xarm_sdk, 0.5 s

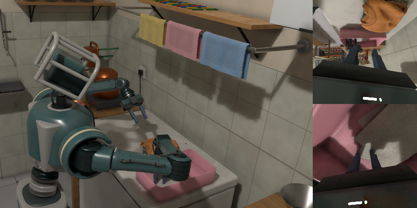R 431 -122 19, 1 -1 -100, 90 -43 1, 29. L 470 148 212, 18 -70 -69, 97 0 26, 44. Base. Camera -287 -1135 927, 51 77 -39, 85 -52 8
right.set_servo_cartesian([431.3, -122.3, 19.4, 179.3, 0.3, 64.4])
right.set_gripper_position(222)
left.set_servo_cartesian([469.9, 148.2, 212.2, 159.4, 42.9, 75.6])
left.set_gripper_position(338)
base.move(0.0, 0.0, 0.0)

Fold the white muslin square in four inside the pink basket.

right.set_servo_cartesian([434.9, -124.1, 16.3, 179.6, 0.2, 64.2])
right.set_gripper_position(138)
left.set_servo_cartesian([470.3, 148.2, 211.9, 159.4, 42.9, 75.6])
left.set_gripper_position(342)
